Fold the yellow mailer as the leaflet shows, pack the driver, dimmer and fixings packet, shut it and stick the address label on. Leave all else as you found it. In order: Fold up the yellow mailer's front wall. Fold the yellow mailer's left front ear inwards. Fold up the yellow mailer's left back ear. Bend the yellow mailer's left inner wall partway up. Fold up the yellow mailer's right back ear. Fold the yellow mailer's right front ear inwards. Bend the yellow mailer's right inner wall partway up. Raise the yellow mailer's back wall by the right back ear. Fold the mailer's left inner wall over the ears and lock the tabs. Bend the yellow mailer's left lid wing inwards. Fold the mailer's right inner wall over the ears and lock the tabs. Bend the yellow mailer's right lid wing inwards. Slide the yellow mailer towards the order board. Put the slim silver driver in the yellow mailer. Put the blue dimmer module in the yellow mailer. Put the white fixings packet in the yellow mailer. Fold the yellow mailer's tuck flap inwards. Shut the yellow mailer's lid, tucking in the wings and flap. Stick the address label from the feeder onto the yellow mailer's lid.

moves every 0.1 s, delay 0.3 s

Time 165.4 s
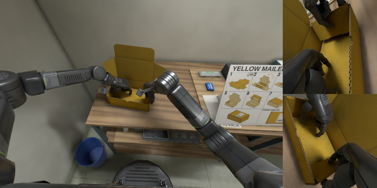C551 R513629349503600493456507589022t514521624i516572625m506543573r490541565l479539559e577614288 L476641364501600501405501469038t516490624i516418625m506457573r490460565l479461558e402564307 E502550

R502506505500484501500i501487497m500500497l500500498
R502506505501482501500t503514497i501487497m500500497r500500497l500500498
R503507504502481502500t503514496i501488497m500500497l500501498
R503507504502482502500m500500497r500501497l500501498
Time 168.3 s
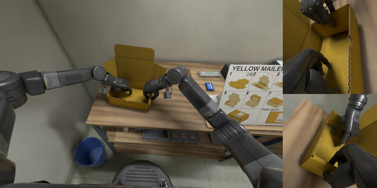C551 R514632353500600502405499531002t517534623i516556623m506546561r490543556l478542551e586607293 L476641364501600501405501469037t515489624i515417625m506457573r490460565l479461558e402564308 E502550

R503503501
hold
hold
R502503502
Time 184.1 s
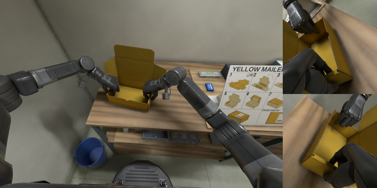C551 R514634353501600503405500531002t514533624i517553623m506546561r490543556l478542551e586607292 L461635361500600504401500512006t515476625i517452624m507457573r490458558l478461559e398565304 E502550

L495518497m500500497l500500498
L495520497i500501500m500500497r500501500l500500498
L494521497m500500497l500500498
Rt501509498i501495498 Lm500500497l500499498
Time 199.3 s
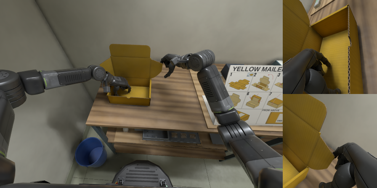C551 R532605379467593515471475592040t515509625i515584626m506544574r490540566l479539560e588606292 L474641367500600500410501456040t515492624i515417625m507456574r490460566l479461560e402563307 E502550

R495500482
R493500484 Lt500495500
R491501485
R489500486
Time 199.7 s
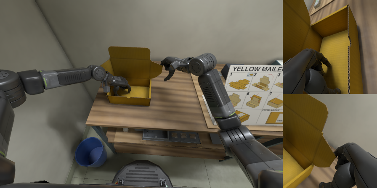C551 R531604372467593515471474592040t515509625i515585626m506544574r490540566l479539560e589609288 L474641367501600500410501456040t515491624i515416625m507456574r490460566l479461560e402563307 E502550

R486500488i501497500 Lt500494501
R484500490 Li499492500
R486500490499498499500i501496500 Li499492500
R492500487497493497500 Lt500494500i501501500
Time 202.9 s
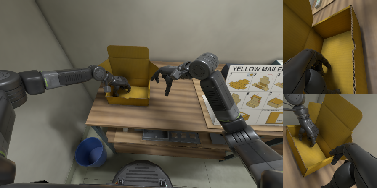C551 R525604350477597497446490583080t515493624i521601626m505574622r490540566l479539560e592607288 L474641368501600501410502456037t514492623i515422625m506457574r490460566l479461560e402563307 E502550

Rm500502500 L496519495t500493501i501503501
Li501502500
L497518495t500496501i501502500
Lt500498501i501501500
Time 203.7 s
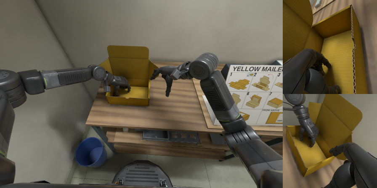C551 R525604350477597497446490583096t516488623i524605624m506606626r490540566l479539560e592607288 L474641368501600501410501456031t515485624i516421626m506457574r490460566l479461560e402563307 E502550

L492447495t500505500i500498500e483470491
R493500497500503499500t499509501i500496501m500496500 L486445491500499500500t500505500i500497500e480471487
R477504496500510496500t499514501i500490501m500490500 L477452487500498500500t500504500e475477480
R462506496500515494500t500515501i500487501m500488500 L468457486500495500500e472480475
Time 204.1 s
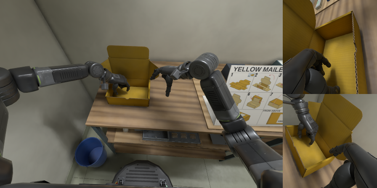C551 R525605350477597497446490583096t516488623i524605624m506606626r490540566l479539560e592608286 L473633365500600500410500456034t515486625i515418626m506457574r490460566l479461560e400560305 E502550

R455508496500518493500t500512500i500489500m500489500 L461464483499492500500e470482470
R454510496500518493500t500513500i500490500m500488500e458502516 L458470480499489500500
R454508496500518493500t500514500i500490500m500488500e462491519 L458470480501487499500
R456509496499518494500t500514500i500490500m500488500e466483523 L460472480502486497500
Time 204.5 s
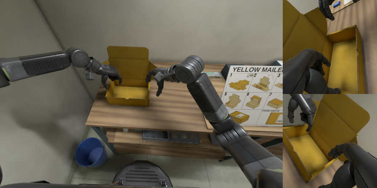C551 R514607349482598499458493590076t515503624i524593626m506595625r490540566l479539560e585608289 L462614361500600500412500452039t515491625i515416626m506457574r490460566l479461560e390549298 E502550

R457511496498519494500t500511500i500490500m500488500e465479525 L463476481504485495500
R457509497498519494500t500507500i500489500m500488500e460475525 L465477483506484494500
R456507497498518494500t500502500i500495500m500494500e454472522 L466477484507484493500
R463506498498516495500t500502500i500494500m500495500e458476516 L471482486506486494500
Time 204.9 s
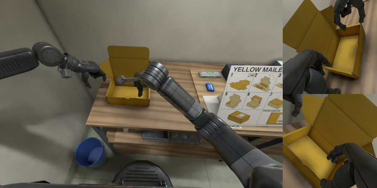C551 R497611348491600502482497598046t515519625i524581626m506581626r490540566l479539560e570606297 L446603353503600502423504436039t515491625i515416626m506457574r490460566l479461560e378544281 E502550

R480502498499509497500t500504499i500496499m500497499l500500499e475485508 L485489492503492496500
Rt500500499i500497500m500498500 L497496497
Rt500499500i500499500
Rt500499500l501500500
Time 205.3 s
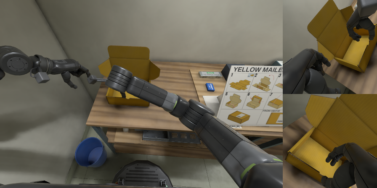C551 R481614347500600500506500600032t515524625i524572626m506571626r490540566l479539560e554596306 L433595348510599513439517423039t515491625i515416626m506457574r490460566l479461560e370546261 E502550

hold
hold
hold
R502499497 L500499498
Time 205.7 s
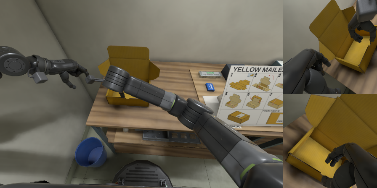C551 R481614347500600500506500600031t515524624i524570626m506570626r490540566l479539559e551595306 L433595347511599513439516422039t515491625i515416626m506457574r490460566l479461560e369547259 E502550

hold
hold
hold
hold
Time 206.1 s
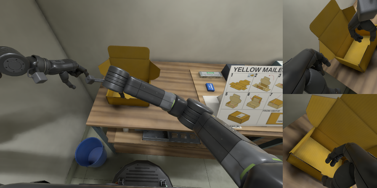C551 R481614347500600500506500600030t515524624i524570626m506570626r490540566l479539559e552595306 L433595347511599512439516422039t515491625i515416626m506457574r490460566l479461560e369547259 E502550

R500510500e503499501
R500520501e508498503
R501526501e510497503
R501526502e508498502
R501526501e505502499
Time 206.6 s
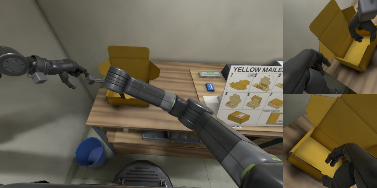C551 R481616347500600500506500600030t515524624i524570626m506570626r490540566l479539559e552595306 L433595347511599512439516422039t515491625i515416626m506457574r490460566l479461560e369547259 E502550

R501525501
R501515500
hold
hold
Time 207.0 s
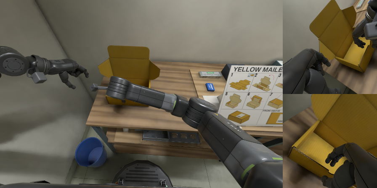C551 R480626347500600500506500600030t515524624i524570626m506570626r490540566l479539559e556594307 L433594347511599512439516422039t515491625i515416626m506457574r490460566l479461560e369547259 E502550

R501499499t500501501i500496500m500497500
Rt500504501i500494500m500495500
Ri500494500m500494500
Rt500506500i500494500m500494500
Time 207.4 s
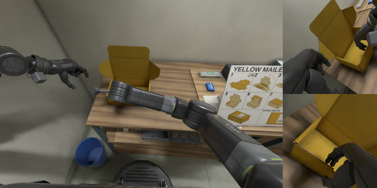C551 R481630348500600500506500600030t515524624i524570626m506570626r490540566l479539559e556596306 L433594347511599512439516422039t515491625i515416626m506457574r490460566l479461560e369547259 E502550

Rt500506500i500494500m500494500
Rt500506500i500494500m500494500
Rt500506500i500494500m500494500
Rt500506500i500494500m500494500
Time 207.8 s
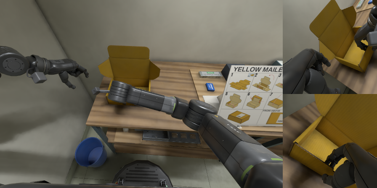C551 R481631347500600500506500600017t515530625i524562626m506563626r490540566l479539559e556596306 L433594347511599512439516422039t515491625i515416626m506457574r490460566l479461560e369547259 E502550

Rt500506500i500493500m500494500
Rt500506499m500494499
Rt500502499m500499499
R500499499500499500500t501512496i498493497m500495497r500500499l500500499
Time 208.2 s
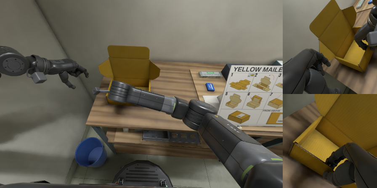C551 R481631347500600500506500600003t515537625i524555626m506555626r490540566l479539559e556596306 L433594347511599512439516422039t515491625i515416626m506457574r490460566l479461560e369547259 E502550

Rt502523490i497489494m499491494r500500497l500500497
Rt504530486i496486493m499488493
R501499500t504528487r500500497
Ri496485494m499488494r500500497l501501498
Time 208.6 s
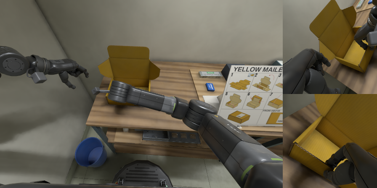C551 R480631347500600500505500600000t515538625i524552626m506552625r490540565l479539559e556596306 L433594347511599512439516422039t515491625i515416626m506457574r490460566l479461560e369547259 E502550

Rl501501498
Rr500500497l500501498
hold
Rr500501497l500500498
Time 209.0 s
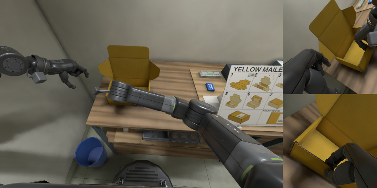C551 R480631348500600500505500600000t515540624i525552626m506552625r490540562l479540556e556596306 L433594347511599512439516422039t515491625i515416626m506457574r490460566l479461560e369547259 E502550

R502499499
Ri492486493m501489494r500501498l500501498
R502499500
hold
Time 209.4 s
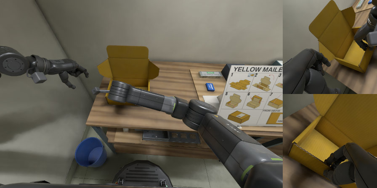C551 R480631348500600500505500600000t516539624i527551626m504551625r490541558l479541553e556596306 L433594347511599512439516422039t515491625i515416626m506457574r490460566l479461560e369547259 E502550

Rt503528487i500486494r499501499l500500499
hold
R506498499
R515498498
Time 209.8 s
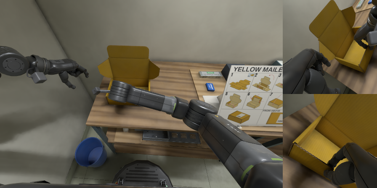C551 R481631348500600500505500600000t515539624i518551625m508551625r490541557l478542552e556596306 L433594347511599512439516422039t515491625i515416626m506457574r490460566l479461560e369547259 E502550

R523498497
R526499497
R526499497
R524499497e522500497
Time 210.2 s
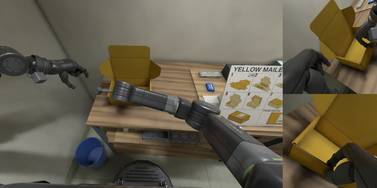C551 R484630348500600500505500600000t516539624i521551625m509552625r490542556l478541551e559596306 L433594347511599512439516422039t515491625i515416626m506457574r490460566l479461560e369547259 E502550

R524499498e522499497
R524499498t502528486i500487494r500501499e522499497
R520499498
R511499499
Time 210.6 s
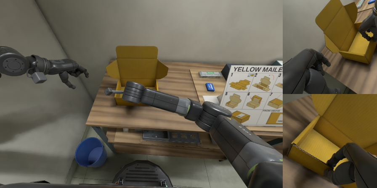C551 R494630347500600500505500600000t516539624i521551625m509552625r490542556l478541551e568597305 L433595347511599513439516422039t515491625i515416626m506457574r490460566l479461560e369547259 E502550

Rt501528487i496490496m496488493
hold
hold
Rt503522491i498492497m502490495
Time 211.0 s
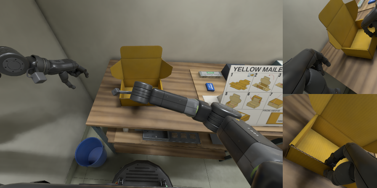C551 R500630347500600500505500600000t516539624i526550625m509552625r490543556l478541551e575597304 L433594347511599512439516422039t515491625i515416626m506457574r490460566l479461560e369547259 E502550

Rt502508498i500497499m503497499
Rt501500500i501500500m501501500
Rt501499500i500501500m500502500
Rt500499500i500502500m500502500
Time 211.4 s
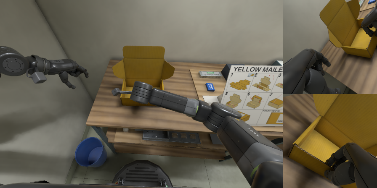C551 R500630347500600500505500600000t513539624i524551626m502552625r490543556l478541551e575597304 L433594347511599512439516422039t515491625i515416626m506457574r490460566l479461560e369547259 E502550

Rt500499499i500504500m500503500
Rt500495499i501507499m500506500r500499501l500499501
Rt501489499i500514500m501511500r500497503
Rt501488500i499513500m502512500r500498506l501498505
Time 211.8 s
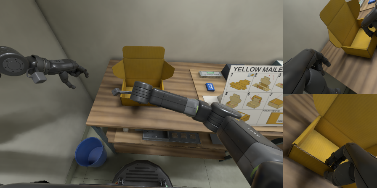C551 R500630347500600500505500600002t514536625i524553626m503554625r490543556l478541551e575597304 L433594347511599512439516422039t515491625i515416626m506457574r490460566l479461560e369547259 E502550

Rt501492500i499509500m502509500r500499504l501499504
Rm502505500r500500503l501498504
Rr500501504l501500504
R501496499t500500501
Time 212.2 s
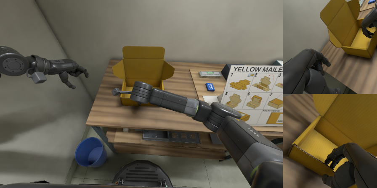C551 R500630347500600500505500600026t515526624i524567626m505566625r490540560l478540554e575597304 L433594347511599512439516422039t515491625i515416626m506457574r490460566l479461560e369547259 E502550

R501483499r500501503
R501468499r500500502l500500501
R500459499e497480513
R500460499r500499501e499472517
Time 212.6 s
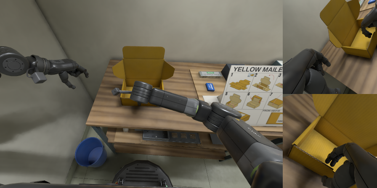C551 R500629347500600500505500600030t515524624i524569625m506570625r490541564l479539559e575597304 L433594347511599512439516422039t515491625i515416626m506457574r490460566l479461560e369547259 E502550

R501475499e501478512
R501490500e501490506
hold
hold
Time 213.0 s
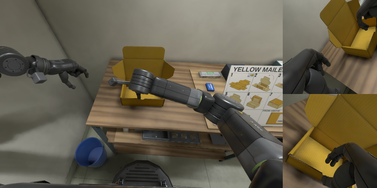C551 R500615347500600500505500600030t515524625i524569625m506570625r490540566l479539559e574590308 L433595347511599512439516422039t515491625i515416626m506457574r490460566l479461560e369547259 E502550

R501499499
Li500499500
Lt500505500i501493500m500499511
Lt500513500i504489501m499489532
Lt500518499i506482499m499461546
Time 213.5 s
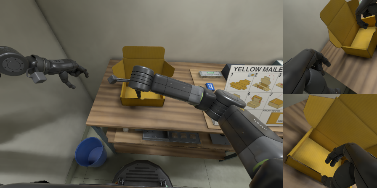C551 R500614347500600500505500600030t515524625i524569625m506570625r490540566l479539559e575587310 L433594347511599512439516422039t515491625i515416626m506457574r490460566l479461560e369547259 E502550

Lt500516498i506488499m501441537
Li505491498m501456517
Lm502472502
hold
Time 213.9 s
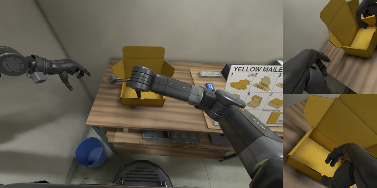C551 R500614347500600500505500600030t515524625i524569625m506570625r490540566l479539559e575587310 L433594347511599512439516422074t515506625i520400626m504434617r490460566l479461560e369547259 E502550

hold
R515482502505495501500 L507500513498493500500t500495501i500508501m500509500
R530464504509490502500 L513501526496485499500t500490501i500514501m500513500
R541455506512487502500 L518502534494481499500t500487501i500514500m500513500
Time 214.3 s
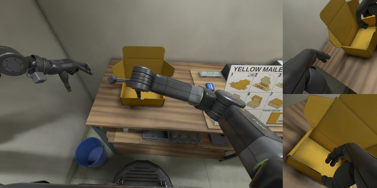C551 R500614347500600500505500600030t515524625i524569625m506570625r490540566l479539559e575587310 L433594347511599512439516422096t515512623i524394624m507395625r490460566l479461560e369547259 E502550

R542457506512486502500 L518502534494480499500t500487500i500511500m500511500
R542458506512485502500e553478482 L516501533494480499500t500494500i500505500m500505500
R541458506512485502500 L514501532495480498500t500495500i500503500m500504500
R541458506513485502500 L514501532495480498500t500494500i500503500m500502500
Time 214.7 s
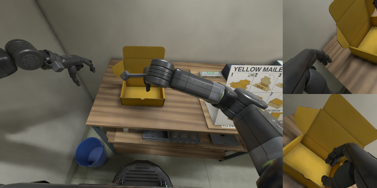C551 R509603349498599510494490599030t515525625i524569625m506570625r490540566l479539559e587583308 L437595355510599509453513413080t515502624i524408625m507407625r490460566l479461560e372544269 E502550

R542459506512485503500 L515501532495480497500t500498500i500501500
R543460507512485504500 L516501532495480497500t500496500i500502500m500502500
R544459507511485506500 L515502533496480497500t500501500i500499500m500500501
R542460506511485506500 L515501532496481496500e530495530
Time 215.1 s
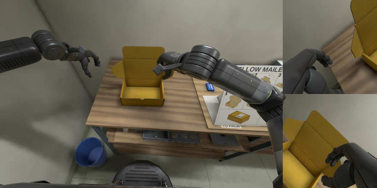C551 R527584353490596528472470591030t515525625i524569625m506570625r490540566l479539559e608575299 L443597371511599503482505402063t515492624i524414625m506413625r490460566l479461560e380541284 E502550

R543458506511485506500 L514501532496481496500m500499500
R542459507511485506500 L514501531497481496500
R540461507511486506500 L514503532497480495500
R525474504508491505500 L513502532497480495500
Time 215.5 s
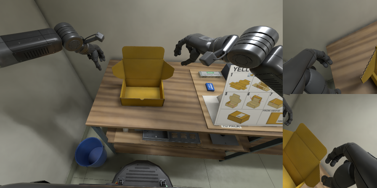C551 R544567356476589539456455578030t515525625i524569625m506570625r490540566l479539559e626568283 L448598384517599499510498401063t515492624i524414625m506414626r490460566l479461560e391540297 E502550

R509489501 L513502532497481495500
L513502532498481495500
L512502529499482495500
L507500518499488497500
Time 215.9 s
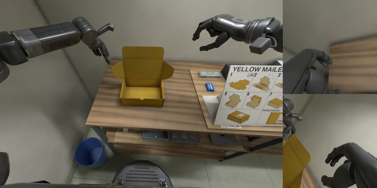C551 R556554359464582545449442564030t515525625i524569625m506570625r490540566l479539559e633563271 L454599398523597500536491407064t515493624i524414625m506413625r490460566l479461560e404541308 E502550

L503499506e513498504
hold
L498498498501500500500
hold
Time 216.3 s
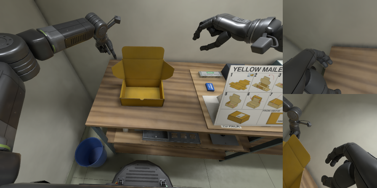C551 R556555359463582545449442564030t515525625i524569625m506570625r490540566l479539559e633563270 L458600408529596502554486417064t515493624i524414625m506413625r490460566l479461560e419544316 E502550

hold
hold
hold
R498499498
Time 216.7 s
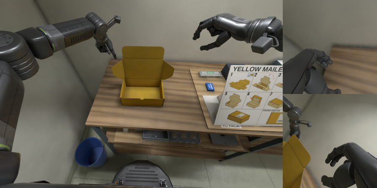C551 R556554359463582545449442564030t515525625i524569625m506570625r490540566l479539559e633563270 L458600408528596503554487417064t515493624i524414625m506413625r490460566l479461560e420542316 E502550

hold
R498499499
hold
hold
hold
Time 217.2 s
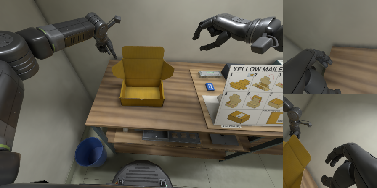C551 R556554359463582545449442564030t515525625i524569625m506570625r490540566l479539559e633563270 L458600408528596503554487417064t515493624i524414625m506413625r490460566l479461560e419542316 E502550

B501498497
B503493488
B507487474
B510479461
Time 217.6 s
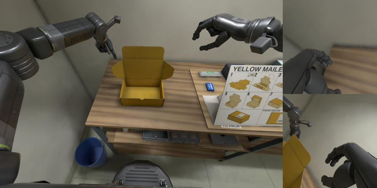C551 R556555359463582545449442564030t515525625i524569625m506570625r490540566l479539559e633563270 L458600408528596503554487417064t515493624i524414625m506413625r490460566l479461560e419542316 E502550

B513473450
B515467440
B517463432
B518460427
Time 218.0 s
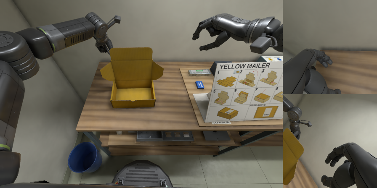C551 R556554359464582545449443564030t515525625i524569625m506570625r490540566l479539559e633563273 L459600408529596503554486417064t515493624i524414625m506413625r490460566l479461560e418542314 E502550

B519458424
B519458424
B518460426
B516463431
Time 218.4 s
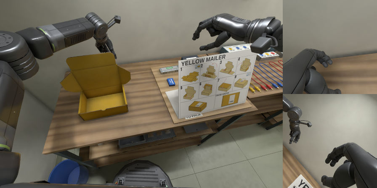C551 R556555359464582545449442564030t515525625i524569625m506570625r490540566l479539559e630563273 L458600408529596503554486417064t515493624i524414625m506413625r490460566l479461560e415542312 E502550

B515466438
B513471447
B511478458
B508485471
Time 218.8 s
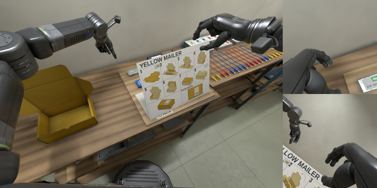C551 R556555359463582544449442564030t515525625i524569625m506570625r490540566l479539559e630563272 L458600407528596503554487417064t515493624i524414625m506413625r490460566l479461560e415542312 E502550

B504492484
hold
hold
hold
